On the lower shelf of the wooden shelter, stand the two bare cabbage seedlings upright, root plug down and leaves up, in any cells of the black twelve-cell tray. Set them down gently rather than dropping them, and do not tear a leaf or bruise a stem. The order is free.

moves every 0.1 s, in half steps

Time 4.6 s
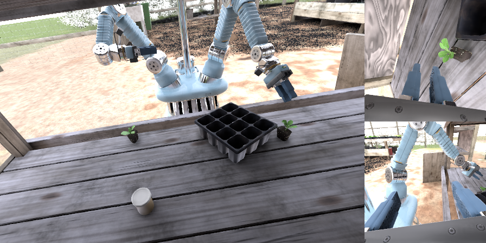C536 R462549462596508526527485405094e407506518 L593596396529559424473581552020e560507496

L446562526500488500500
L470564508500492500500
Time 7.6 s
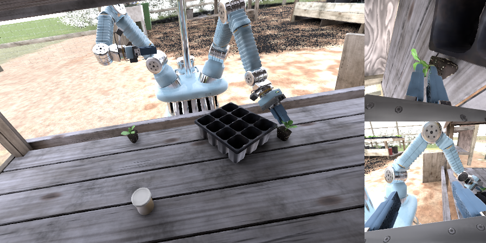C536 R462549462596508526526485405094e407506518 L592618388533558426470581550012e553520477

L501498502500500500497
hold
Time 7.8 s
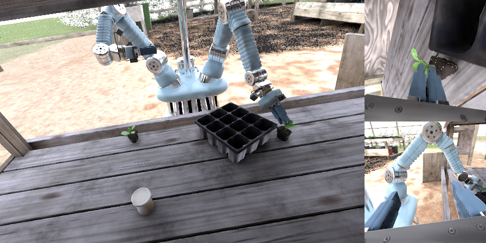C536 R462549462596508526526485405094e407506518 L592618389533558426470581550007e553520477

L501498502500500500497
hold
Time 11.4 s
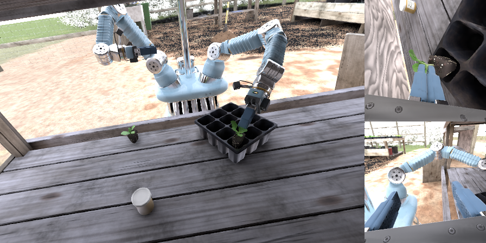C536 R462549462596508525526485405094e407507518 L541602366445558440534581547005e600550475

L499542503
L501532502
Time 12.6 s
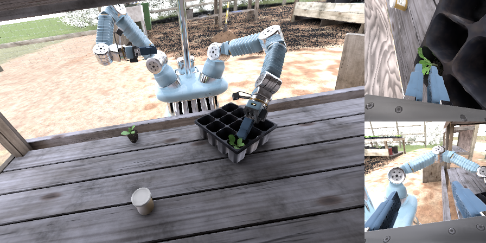C536 R462549462596508526526485405094e407507518 L541612367445559440534581548014e601556473

L516474521
L521470525
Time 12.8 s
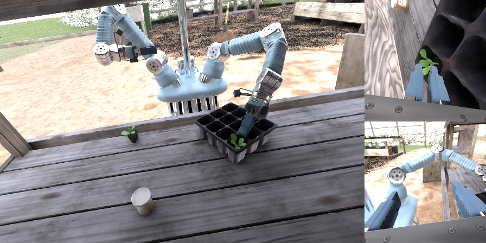C536 R462549462596508526527485405094e407507518 L543610369445558440534581547014e603554475

L520472523
L512480514
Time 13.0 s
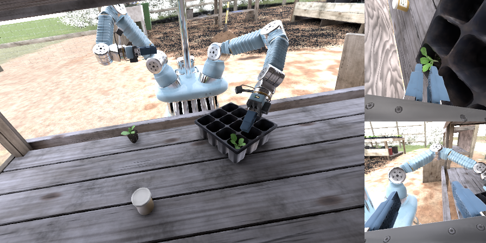C536 R462549462596508526527485405094e407507518 L545607371445558440535581547014e604552478

hold
L501496502
hold
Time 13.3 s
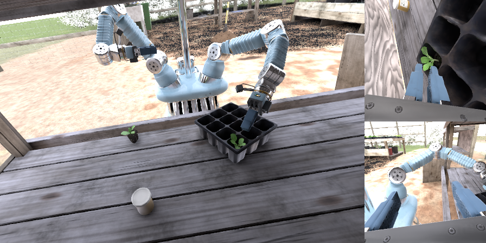C536 R462549462596508526526485405094e407507518 L545607371445559440534581548014e605552479

hold
R498516485499504503492e474516494 L499474503e504496503
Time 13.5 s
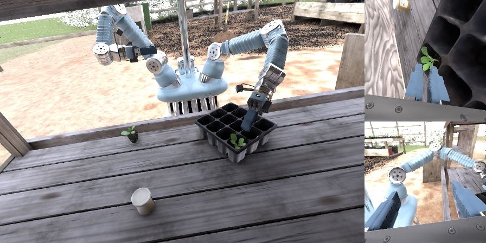C536 R462549461596508525526485405092e407507518 L545607371445559440534581548014e605552479

R498536467498512508480e454528487 L502450503500500500515
R502550455497520515500e473516488 L512428514499498498500
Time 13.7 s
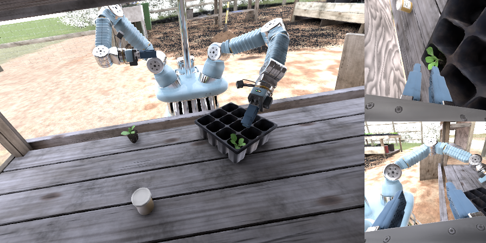C536 R462554457597511521522485404074e403509517 L546601371446559440535581548026e605550480

R508552452496528521491e510494494 L527422528500496496528
R510548453496532525500e542476497 L547436547500490488500
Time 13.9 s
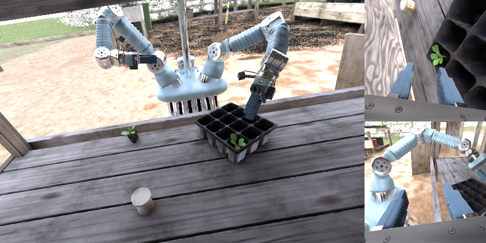C536 R463559452598519511514485402065e403509516 L549593375448560439535580548047e606544483

R509546454496532525490e564464496 L564456561501482481523
R507546455496532525500e593456487 L573472569502478478500
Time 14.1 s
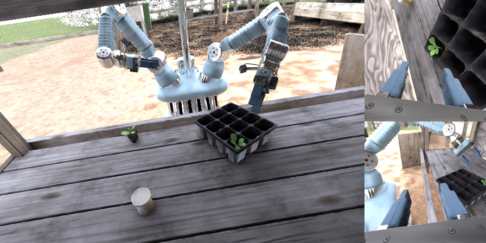C536 R464564448596527500505485401055e408506516 L556590381457563435537578551065e606535491

R504546454496534525491 L577480572502476476524
R500544454494534526500 L578484573502476476500
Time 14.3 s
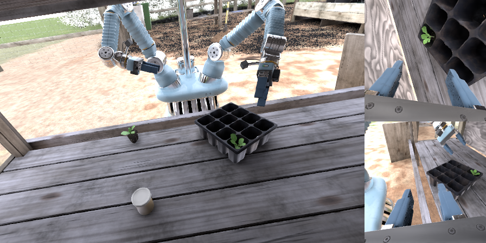C536 R464568443593535489495484401045e419502514 L563588388468567433539574554084e603526499

R496544456496534525490 L578482573501476474515
R494542457496532525500 L580482572503474473500
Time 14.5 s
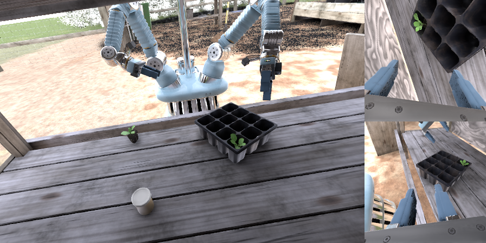C536 R464573439588543478485482403035e428499512 L571587396480569431541570558094e598517507

R493540458496532525491 L578480573504476475500
R488538458496532525500 L575480573503478477500
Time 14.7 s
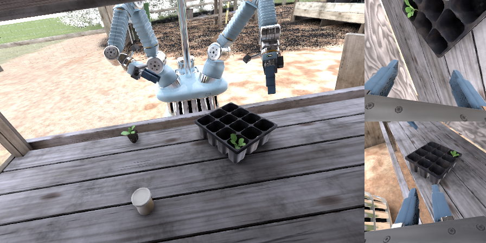C536 R463577434581550469477479405026e435498511 L579585403491571430542566562094e592510514

R485538460495532524494 L569484567503480480500
R481536462495534524500 L554486552501486486500
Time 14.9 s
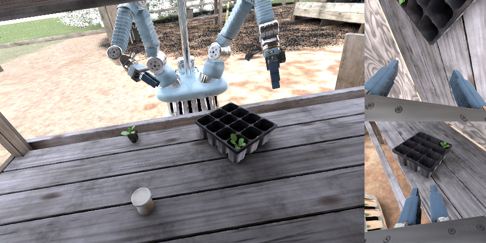C536 R461581430573555459468475409020e440497511 L586584409500572430542563565094e588506521

R480536465496534525500 L538488538
R480534465496532525500 L521492521501498497500
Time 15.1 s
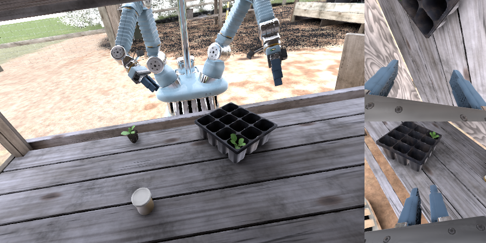C536 R459585427563560451460471413020e446497511 L589583413503571430542563566094e586505524

R477532467496532525500e545500498 L507496508
R473530469495532524500
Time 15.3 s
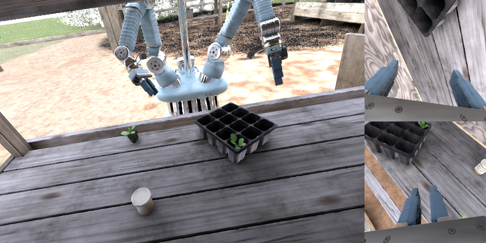C536 R457588423552565444454466418020e450497510 L590583413503572430542562566094e586504525

R473528472496534525500
R472526474496534525500
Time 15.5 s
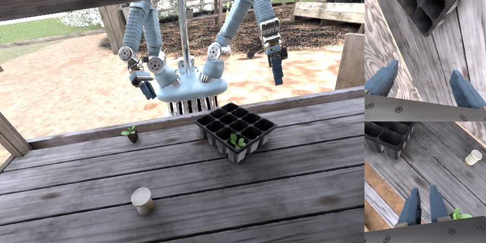C536 R454591420539568438448461424020e455497510 L590583413503572430542562566094e586504525

R473524476496532525500
R470524480495532524500
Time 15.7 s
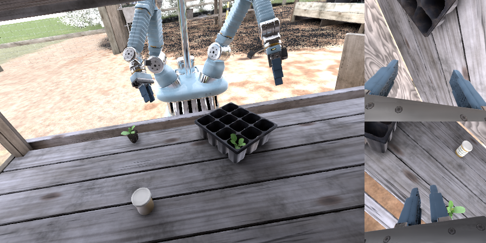C536 R451594418527569433444455431020e461498509 L590583413503572430542562566094e586504525

R469522481495532524500
R468520484496532525500
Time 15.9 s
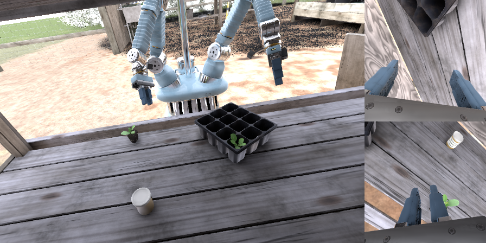C536 R448596416513570430440449438020e468500507 L590583413503572430542562566094e586504525

R469518485496532525500
R468516488496534525500
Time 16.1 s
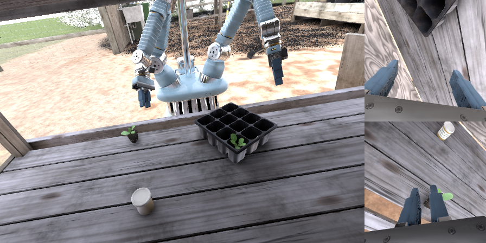C536 R445598414499570428439443445020e478503505 L590583413503572430542562566094e586504525

R467514491495534524500
R468512495495532524500
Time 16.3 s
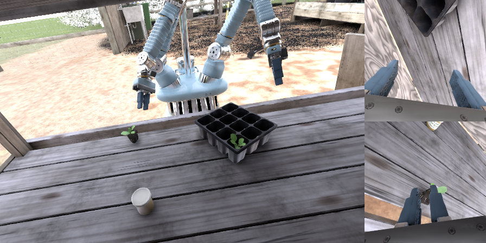C536 R442600413485568428438437454020e489509503 L590583413503572430542562566094e586504525

R469512499495530524500
R469516499495530524500
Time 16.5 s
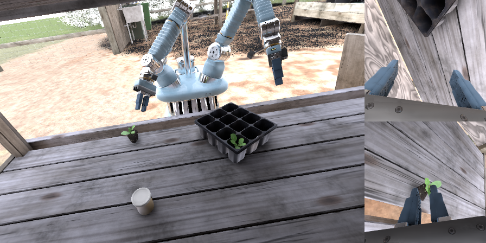C536 R439602413472565429439431461020e498515502 L590583413503572430542562566094e586504525

R469520497497530523500
R471526493496522518500
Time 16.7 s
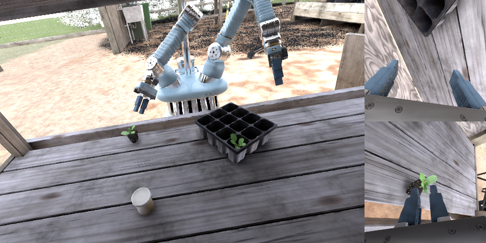C536 R436604413460562432440426468020e507523500 L590583413503572430542562566094e586504525

R479528491497514511500
R487520493
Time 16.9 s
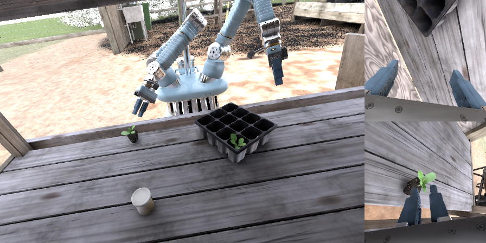C536 R434607412456560433442424471020e512531496 L590583413503572430542562566094e586504525

hold
R498498501500500500500
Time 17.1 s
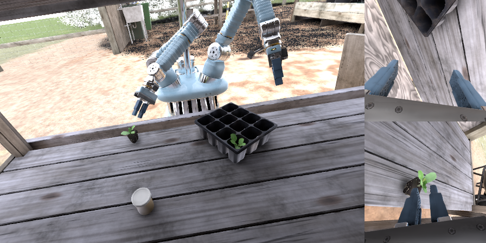C536 R433608411456560433442424471020e512532495 L590583413503572430542562566094e586504525

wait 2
R500498500
hold
R500496500
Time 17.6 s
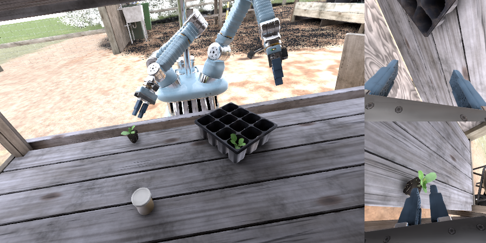C536 R434608411455560433442424471020e512532495 L590583413503572430542562566094e586504525

hold
hold
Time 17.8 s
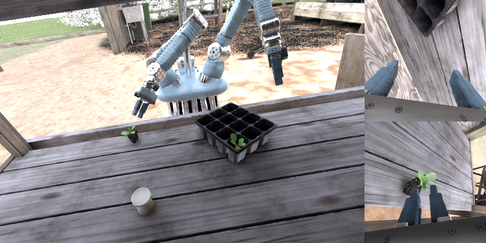C536 R434607411455560433442424471020e512532495 L590583413503572430542562566094e586504525

R498496501
hold
hold
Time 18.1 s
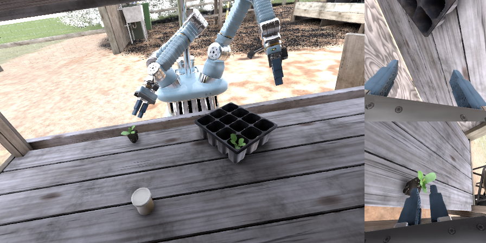C536 R434607411455560433442424471020e512532495 L590583413503572430542562566094e586504525

R492514491
R486530478500502500500
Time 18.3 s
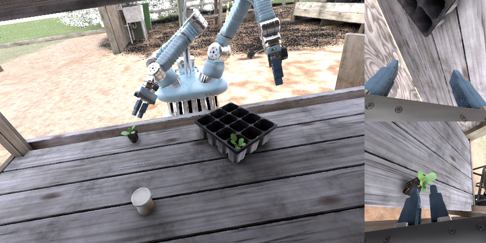C536 R433608411456560433442424471020e512533494 L590583413503572430542562566094e586504525

R480538472 L498496501
R480532472
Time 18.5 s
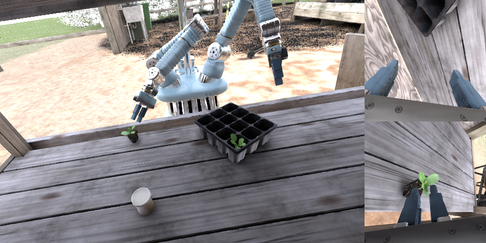C536 R431612408455560434442424471020e513537489 L590583413503572430542562566094e586504525

R481526474500500500500
R485520477
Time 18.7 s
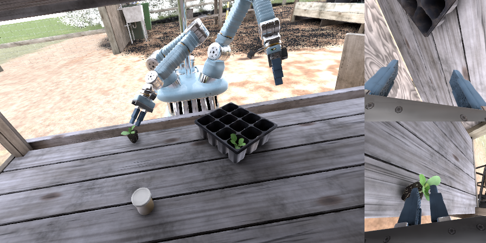C536 R429615405455560434442424471020e512541485 L590583413503572430542562566094e586504525

R490510487
hold
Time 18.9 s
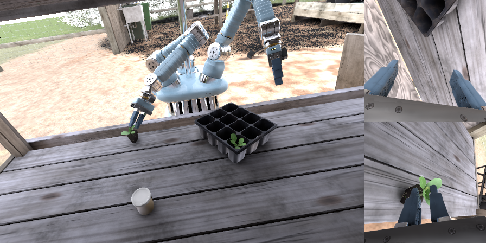C536 R428617403455560434442424471020e512543482 L590583413503572430542562566094e586504525

hold
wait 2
R497498502
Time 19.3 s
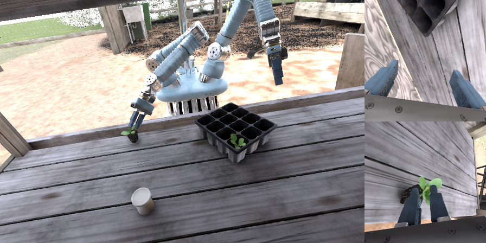C536 R428617403455560434442424471020e512543482 L590583413503572430542562566094e586504525

hold
hold
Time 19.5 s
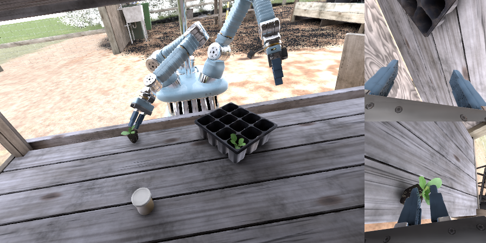C536 R428617403455560434442424471020e512543482 L590583413503572430542562566094e586504525

hold
R501498502500500500497
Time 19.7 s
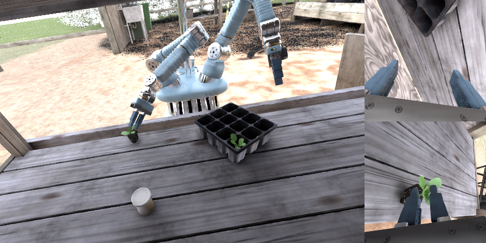C536 R428617403455560434442424471020e512543482 L590583413503572430542562566094e586504525

hold
R500498500500500500497
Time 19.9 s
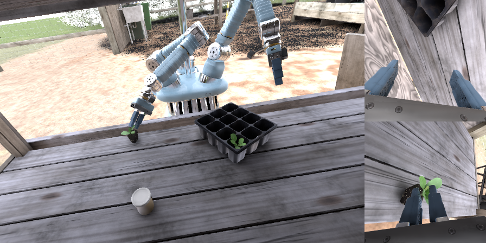C536 R428617403455560434442424471017e512543482 L590583413503572430542562566094e586504525

R498498501
R498498501500500500497
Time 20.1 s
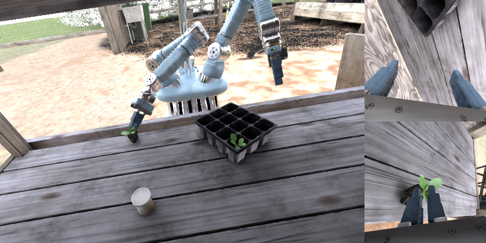C536 R428617403455560434442424471014e512543482 L590583413503572430542562566094e586504525

hold
R498496501500500500497
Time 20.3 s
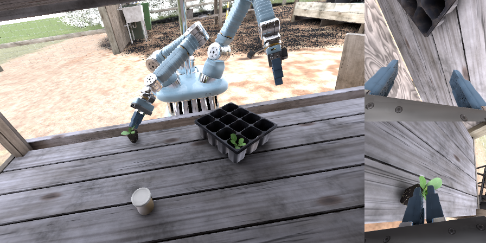C536 R428617403455560434442424471011e512543482 L590583413503572430542562566094e586504525

hold
R498498501499500498497
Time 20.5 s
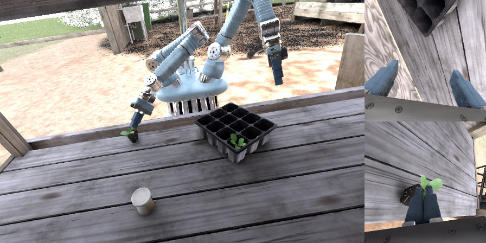C536 R428617403455560434442424471006e512543482 L590583413503572430542562566094e586504525

R500498500
R500498500500500500500
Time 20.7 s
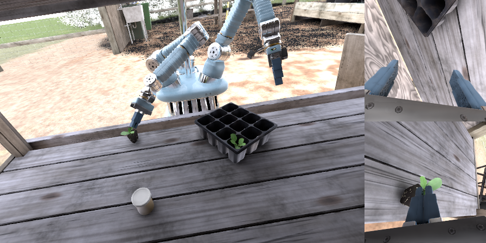C536 R428617403455560434441424472004e512543482 L590583413503572430542562566094e586504525

hold
hold
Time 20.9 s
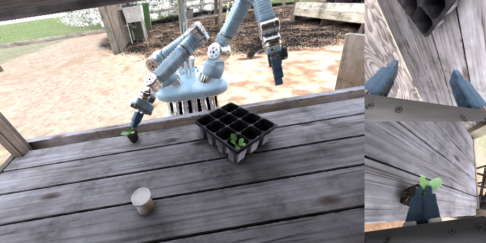C536 R428617403455560434442424471004e512543482 L590583413503572430542562566094e586504525

R498474501500500500506
R498448501
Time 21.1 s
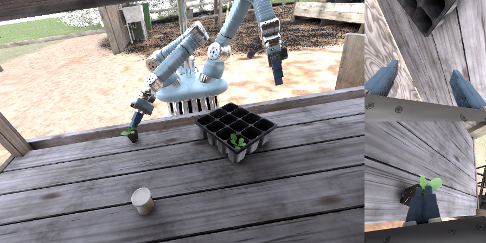C536 R428616403454560434442424471004e512541483 L590583413503572430542562566094e586504525

R500416500499496498500
R504402500499488498500
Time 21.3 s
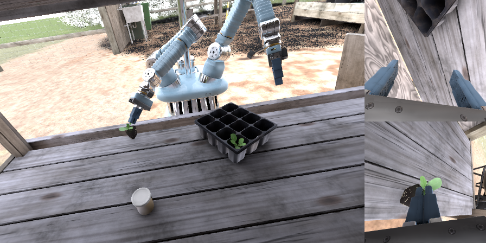C536 R428608403455560433442424471004e508533486 L590583413503572430542562566094e586504525

R514398497500478500500
R528412493500468500500e434410558
